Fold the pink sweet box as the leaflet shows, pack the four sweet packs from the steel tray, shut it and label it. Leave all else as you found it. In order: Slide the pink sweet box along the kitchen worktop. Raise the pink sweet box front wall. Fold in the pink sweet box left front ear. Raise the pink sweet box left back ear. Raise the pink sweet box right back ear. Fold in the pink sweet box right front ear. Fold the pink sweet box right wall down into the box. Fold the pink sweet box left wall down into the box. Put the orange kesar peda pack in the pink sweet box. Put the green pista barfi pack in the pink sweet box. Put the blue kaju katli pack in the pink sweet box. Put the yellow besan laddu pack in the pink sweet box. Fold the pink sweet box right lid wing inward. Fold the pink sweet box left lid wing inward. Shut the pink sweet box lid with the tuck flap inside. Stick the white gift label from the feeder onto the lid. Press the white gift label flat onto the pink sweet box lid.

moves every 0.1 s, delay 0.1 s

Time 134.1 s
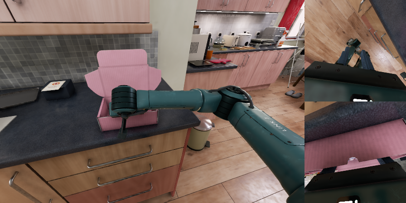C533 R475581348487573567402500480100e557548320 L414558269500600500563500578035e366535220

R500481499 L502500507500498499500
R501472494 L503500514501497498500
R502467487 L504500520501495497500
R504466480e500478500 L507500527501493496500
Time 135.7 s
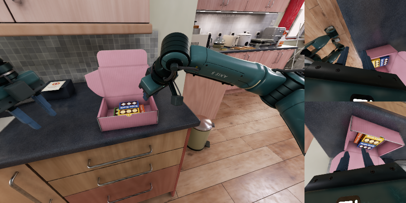C533 R502556347473582551432521430037e589535313 L424558318521597512523483596038e374529252

R525496512498483491500 L506499534502491495500
R523496513499482491500 L504498534502491495500
R522495514499482492500 L503497534502491495500
R520495516499482492500 L503496535502491495500
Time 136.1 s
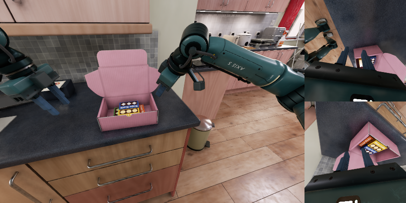C533 R511555352471586542452525416037e595535309 L426557330525595517511480597038e378529260

R518495517499482491500 L502497534502492496500
R515494520499482491500 L499496535502492496500
R511493523498482492500 L498494534502491495500
R505493528498482491500 L496493534502491495500
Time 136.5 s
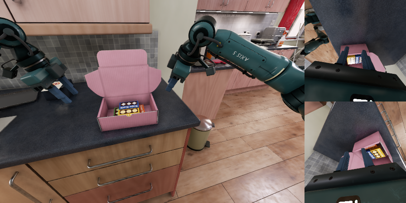C533 R519552361472591531482527405037e594533310 L426555347530593523495478597038e384528268

R500493531499482491500 L495493533502492496500
R496493534499482492500 L495493528502493496500
R495492534499484492500 L496494523501494497500
R495494527500487494500 L497496516501496498500
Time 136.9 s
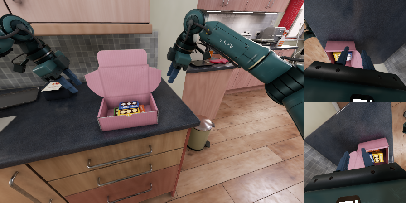C533 R518549375476595521510524404037e580529315 L424552359532591528484476596038e390527275

R496496517501491496500 L498498510501497499500
R499499508 L500498505
R500499503500499499500 L500499502
L500500500
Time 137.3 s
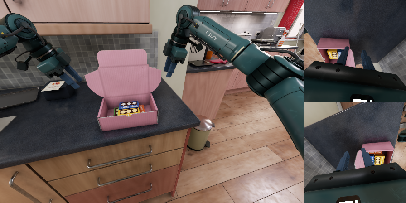C533 R517548379478596520519524405037e574527317 L424551362532590529481476595038e392527276

hold
R499500500 L501500500
R496500499 L504500501
R491500498 L509500502
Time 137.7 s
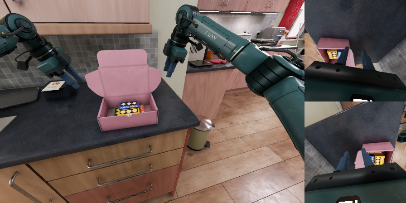C533 R517548379478596520519524405037e573526317 L424551362532590529481476595038e392527276

R486500497 L515500502
R483500496 L518500502499500500500
R484500495499500500500 L515500502e507495505
R488500496499500500463 L511500501499500499461
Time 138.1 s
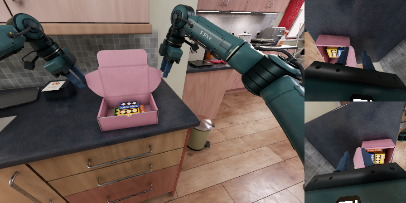C533 R510548378478596519519523405037e570526317 L431551363532590528481477595038e395526278

R495500494497500499500 L507500498498500499500
R500500492496500499500 L504500495496500499500
R501501492495500499500 L502500493495500499500
R501501492495500499500 L501500493495500499500
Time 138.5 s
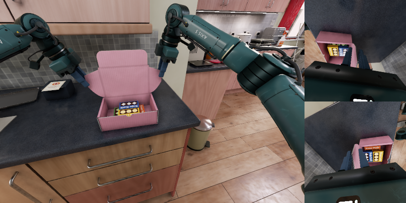C533 R509548375479597515519519404013e568525317 L432551361533591525481481596011e396525279

R501501495
R501500498 L500500499
hold
hold
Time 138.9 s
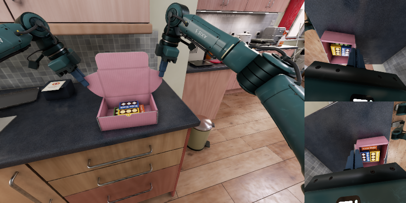C533 R509548373480597512519515403002e568525317 L433551360534591522481484597002e396525279

R500500498500504501500 L500501498500496499500
R500501496500509502500 L501501495500492499500
R500501494500513503500 L502501493500487498500
R500501492500517503500 L502502492500483498500
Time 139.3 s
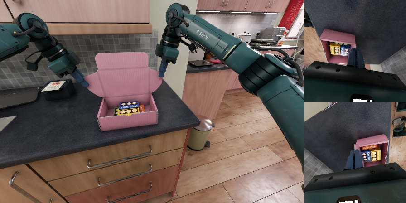C533 R510549372480597514504515401002e570526317 L433552358533590527467484593002e393526276

R500502491500519503500 L503502491501481497500
R499502491500519504500 L504502491501481497500
R499502491500519504500 L505502492500481497500
R498502491500519504500 L506502492500481497500
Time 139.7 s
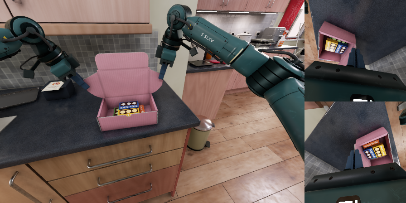C533 R509549368480596521476516404002e576527316 L435552355528588538442484580002e387526271

R497502491500519504500 L506502492500481497500
R497502492500519504500 L506502493500481497500
R496502492500519504500 L507502494500481497500
R496502492499519504500 L507502494500481497500
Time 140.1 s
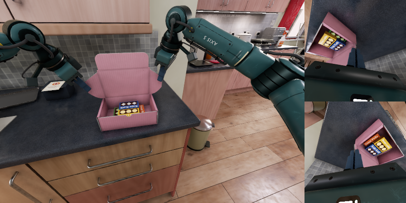C533 R508550364482595526449514415002e578528316 L438553352520586546421486560002e384525267

R495502492499518504500 L508502494500480497500e501492498
R494502493500518504500 L508502495500480497500e503491500
R494502493500519504500 L508502496500481497500e504493502
R493502494500519504500 L508502496500481497500e506493504
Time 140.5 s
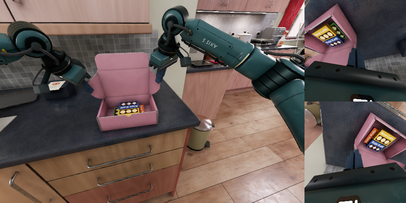C533 R506550361485594531427510432002e578528316 L441554350511585552407490536002e385522267

R493502494499519504500e497496500 L509502497500481497500
R492501494499518504500 L509502497500481497500
R492501495499518504500 L509501498500481497500
R492501495500518504500 L509501499501481496500
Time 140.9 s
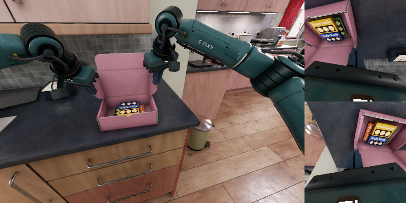C533 R503551359488593534413506452002e576526316 L444554349501584555401494512002e388519269

R492502496500519504500 L509501500501481496500
R491501497500519505500 L509501500501481497500
R491501497499519505500 L509501501501481497500
R492502497501517505500 L509502501502482497500
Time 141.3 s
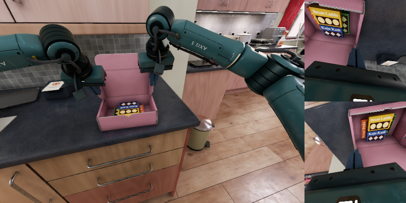C533 R500551358493593537402501478002e572525317 L448554348491583555401499484002e394517274

R495506493507512505500 L507506498508487498500
R498511490514507505500 L505510494515493501500
R500514488517503505500 L503513492518497503500
R502516489518501505500 L502514492518499504500
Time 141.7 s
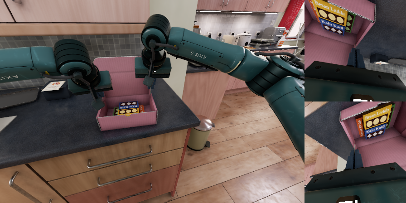C533 R499555354492584554400497491002e575527316 L451558347483571568404504472002e394517274

R502517490519500504500 L501515493518499504500e496507500
R502517491518500504500 L500515494518500504500e499509502
R502516492516499503500 L500514495516500504500e499510504
R502514494514498502500 L500512497513501504500
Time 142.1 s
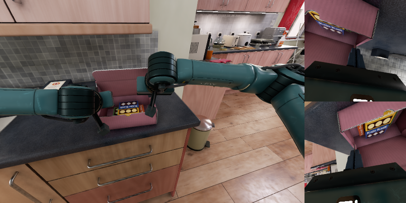C533 R500562350487563576401494488002e581532316 L451565343480546586404507474002e392522275

R503511496510497500500 L499509498509503505500
R503508498507496498500 L498506499506504506500
R502505499503497498500 L498503499
hold
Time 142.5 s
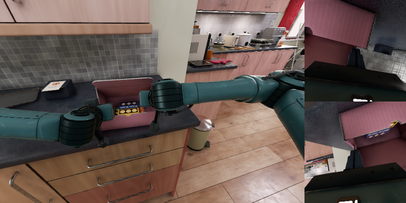C533 R501564349485556582401497484002e583535315 L451567343481538591402503479002e391525275

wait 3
L500500501
hold
hold
R500501500499499500512 L500500501
hold
hold
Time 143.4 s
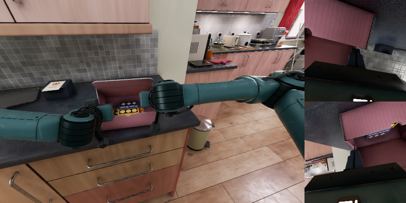C533 R501564349485556581401498483012e583535315 L451567343481539590402503479002e391524275

hold
hold
hold
R500497498498500499500
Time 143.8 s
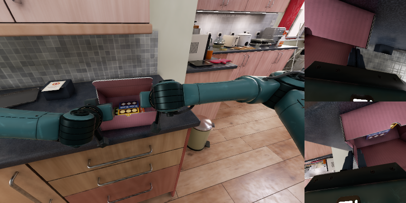C533 R500564349485557581401497483014e584535315 L451567343481539590402503479002e391524275

R501491494496500498500
R502485491494499497500
R503483489493498497500
R507485492494495496500
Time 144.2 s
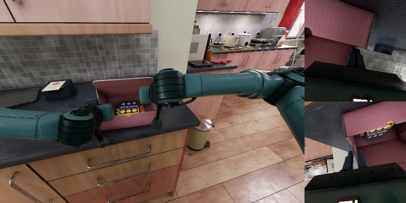C533 R501559345486563576402500482014e583531314 L451567343481539590402503479002e391524275

R512491496496491494500
R516496499497487494500
R519497500497485493500e531499484
R520497501497484492500e531498482
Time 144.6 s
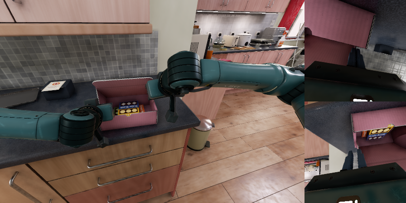C533 R508556344479569569407507465014e593530309 L451567343481539590402503479002e391524275

R519496501497483492500
R517494501496483492540
R512489502495484492540
R505483504495485491540
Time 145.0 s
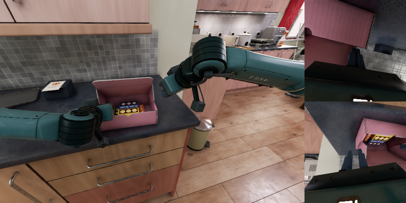C533 R514553345472576559419514443027e603529303 L451567343481539590402503478002e391524275

R500478505495485491540
R497476505494485491540
R496475505494485490540
R496475506494485490534
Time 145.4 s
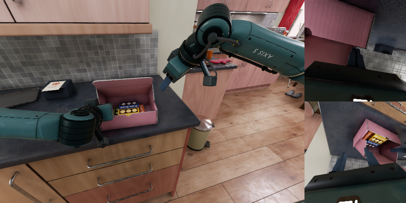C533 R514542347471585544439519423068e598524305 L451567343481539590402503478002e391524275

R496474506494485491500
R495476506494485491500
R493479505494485491500
R488483505495485491500
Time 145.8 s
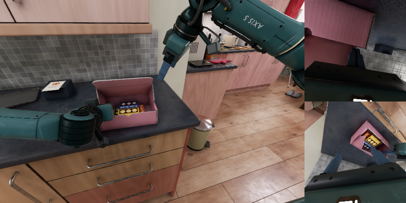C533 R512533349474591531457518411088e588518309 L451567343481539590402503478002e392524275

R482489506495485491500
R476495506494485491500
R471499506494485490500
R467502506494485490500
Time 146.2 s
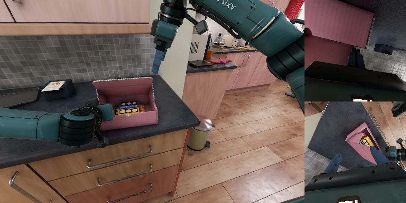C533 R500530352483597516484513402088e572513313 L451567343481539590402503478002e391524275

R466504507494485491500e449486501
R466504507494485491500e447485495
R467502507495485491500
R469503506495487492500
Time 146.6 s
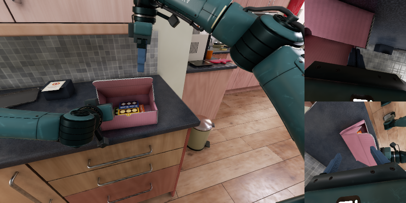C533 R488532354493600505504506400088e548508312 L451567343481539590402503478002e392524275

R473504506496489493500
R478507500497492495500
R482510493499495497500
R485513490
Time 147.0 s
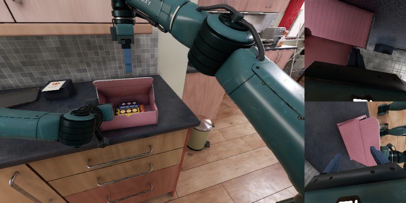C533 R477535353500600500517500402088e529509307 L451567343481539590402503478002e392524275

R488512490
R492509493
hold
R499501499
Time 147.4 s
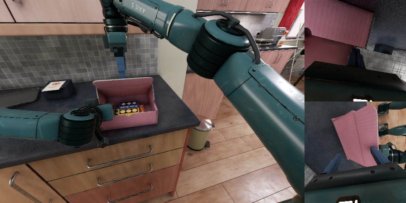C533 R474538351500600500517500401088e530510308 L451567343481539590402503478002e391524275

hold
hold
R500504497
R501509493
R502514490
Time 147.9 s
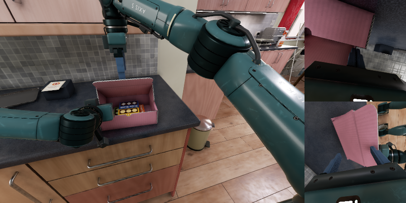C533 R474540349500600500517500402088e533511310 L451567343481538590402503478002e392525275

R502518491
R501522493
R501523496499500500491
R500523499
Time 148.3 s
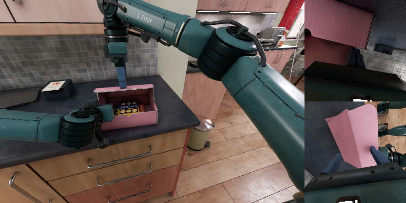C533 R475546346500600500517500401087e539514313 L451567343481538591402503478002e392525275

R500522502501500500485
R499520504501500500500
R499517506501500500488
R499513506502500500500
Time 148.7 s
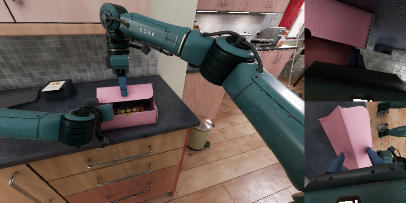C533 R475554346500600499518499402065e540518315 L450567343480538590403503478002e392524275

R499510507504500501491
R499509507505501501500
R499508505506501501500
R500506503
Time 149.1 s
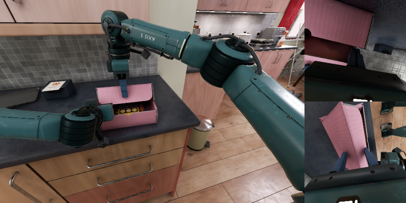C533 R474556349499600505517505402052e542518315 L450567343480538590403503478002e392525275

R500504502501500500497
R500504502500500500509
hold
hold
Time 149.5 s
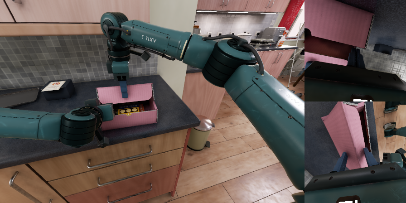C533 R474556349498600508518508402052e542518315 L450567343480538590403502478002e392524275

hold
hold
L501499500500501500510
L501499500500501500509
hold
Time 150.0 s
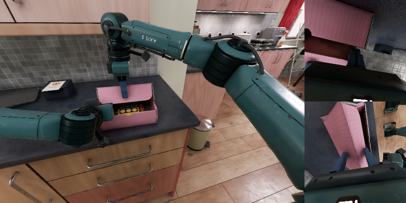C533 R474556349498600508518508402052e542518315 L451567343481538590402502478011e392524275

hold
L499500500
L499500499500500501500
L499499495
L501496488
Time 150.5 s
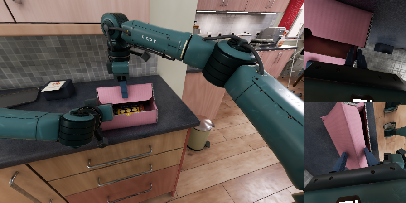C533 R474556349498600508518508402052e542518315 L451566342481538590402501479011e391524275

L503494481499500500519
L504491475e499490496
R501504503501499500500 L498492477497500499500
R501505504502498500500 L490494485494500499500
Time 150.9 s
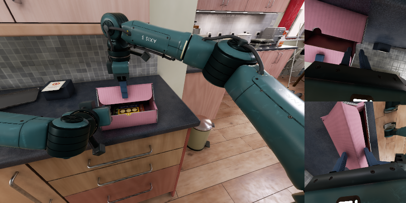C533 R474557349498600508518509402052e542518315 L451563333481540590402502479030e390521273

R501507503505498500500 L480496491489499498500
R502510500510499501500 L472495492484499497500
R502513496514500503500 L468495495484501499506
R502515495516500504500 L469496502487505503500
